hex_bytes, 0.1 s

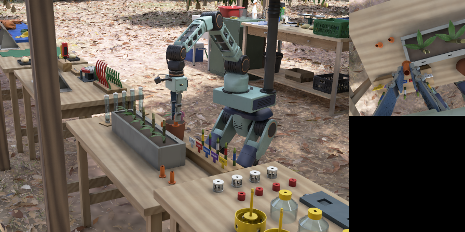R 11 604 1846, 0 100 0, -46 0 89, 18. Camera 1550, 0 31 95, 100 -1 0

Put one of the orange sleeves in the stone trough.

8508CE7A1800800800E32
